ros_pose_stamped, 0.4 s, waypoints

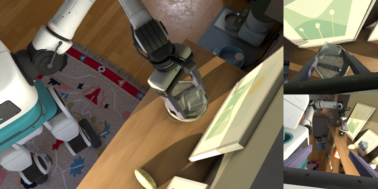R 311 -52 1347, -9 90 -43, 99 12 5, 128. L 408 520 1204, 46 20 -87, 39 -92 0, 92. Camera 598 267 2017, -32 17 -93, 55 83 -4
right_pose: {position: {x: 0.3110, y: -0.0520, z: 1.3469}, orientation: {x: -0.549, y: -0.642, z: -0.371, w: 0.386}}
right_gripper: {position: 0.1280}
left_pose: {position: {x: 0.4085, y: 0.5203, z: 1.2037}, orientation: {x: -0.947, y: -0.193, z: -0.253, w: 0.053}}
left_gripper: {position: 0.0920}

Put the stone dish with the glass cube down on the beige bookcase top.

right_pose: {position: {x: 0.3106, y: -0.0525, z: 1.3469}, orientation: {x: -0.549, y: -0.642, z: -0.371, w: 0.386}}
left_pose: {position: {x: 0.4295, y: 0.4609, z: 1.2036}, orientation: {x: -0.963, y: -0.069, z: -0.262, w: -0.004}}
left_gripper: {position: 0.0973}
